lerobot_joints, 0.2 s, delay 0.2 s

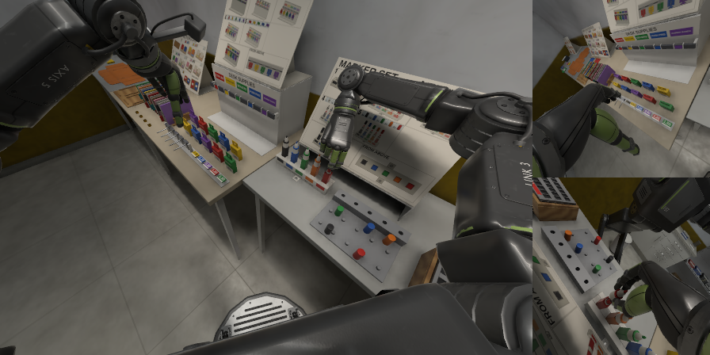R joints 101 49 -105 72 130 -107 -122, 444 -308 139, -1 1 -100, -84 54 1, 13, tips 15 32 124, 24 60 125, 6 58 125, -10 42 56, -22 41 51. L joints 100 28 -70 91 -114 97 -123, 556 99 300, 0 0 -100, -100 0 0, 96, tips 15 12 123, 21 -106 124, 4 -106 125, -13 -107 122, -28 -104 102. Torso joints 378. Base. Camera 101 -18 524, 64 -14 -76, -21 -98 0
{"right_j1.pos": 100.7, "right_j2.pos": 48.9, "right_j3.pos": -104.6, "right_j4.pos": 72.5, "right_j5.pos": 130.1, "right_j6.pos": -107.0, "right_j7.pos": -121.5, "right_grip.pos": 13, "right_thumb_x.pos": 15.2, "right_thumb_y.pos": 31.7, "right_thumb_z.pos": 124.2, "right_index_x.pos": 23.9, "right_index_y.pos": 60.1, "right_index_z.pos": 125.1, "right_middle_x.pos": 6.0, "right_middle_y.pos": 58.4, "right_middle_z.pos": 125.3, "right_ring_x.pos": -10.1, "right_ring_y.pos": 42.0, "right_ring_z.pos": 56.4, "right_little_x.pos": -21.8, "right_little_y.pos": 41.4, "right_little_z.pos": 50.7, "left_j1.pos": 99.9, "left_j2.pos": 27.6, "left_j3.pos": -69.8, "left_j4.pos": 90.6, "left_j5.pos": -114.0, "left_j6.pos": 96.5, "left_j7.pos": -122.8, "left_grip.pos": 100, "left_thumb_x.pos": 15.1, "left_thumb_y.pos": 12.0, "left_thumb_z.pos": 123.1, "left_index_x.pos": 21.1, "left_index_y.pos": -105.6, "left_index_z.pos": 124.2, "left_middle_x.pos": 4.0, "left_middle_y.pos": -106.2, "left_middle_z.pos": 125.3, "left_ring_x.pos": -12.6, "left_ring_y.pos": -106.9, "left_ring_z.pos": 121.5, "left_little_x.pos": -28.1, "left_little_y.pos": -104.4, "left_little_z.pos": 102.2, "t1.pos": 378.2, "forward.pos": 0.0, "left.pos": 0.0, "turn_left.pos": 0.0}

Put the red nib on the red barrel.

{"right_j1.pos": 100.0, "right_j2.pos": 47.3, "right_j3.pos": -104.5, "right_j4.pos": 70.0, "right_j5.pos": 128.9, "right_j6.pos": -107.7, "right_j7.pos": -123.7, "right_grip.pos": 0, "right_thumb_x.pos": 15.9, "right_thumb_y.pos": 45.5, "right_thumb_z.pos": 120.0, "right_index_x.pos": 22.5, "right_index_y.pos": 53.2, "right_index_z.pos": 123.0, "right_middle_x.pos": 6.0, "right_middle_y.pos": 51.2, "right_middle_z.pos": 122.1, "right_ring_x.pos": -10.6, "right_ring_y.pos": 42.5, "right_ring_z.pos": 56.0, "right_little_x.pos": -21.3, "right_little_y.pos": 41.1, "right_little_z.pos": 51.2, "left_j1.pos": 99.8, "left_j2.pos": 27.6, "left_j3.pos": -69.7, "left_j4.pos": 90.6, "left_j5.pos": -114.0, "left_j6.pos": 96.5, "left_j7.pos": -122.8, "left_grip.pos": 100, "left_thumb_x.pos": 15.0, "left_thumb_y.pos": 12.0, "left_thumb_z.pos": 123.1, "left_index_x.pos": 21.1, "left_index_y.pos": -105.6, "left_index_z.pos": 124.2, "left_middle_x.pos": 4.0, "left_middle_y.pos": -106.2, "left_middle_z.pos": 125.3, "left_ring_x.pos": -12.6, "left_ring_y.pos": -106.9, "left_ring_z.pos": 121.5, "left_little_x.pos": -28.1, "left_little_y.pos": -104.4, "left_little_z.pos": 102.2, "t1.pos": 378.2, "forward.pos": 0.0, "left.pos": 0.0, "turn_left.pos": 0.0}
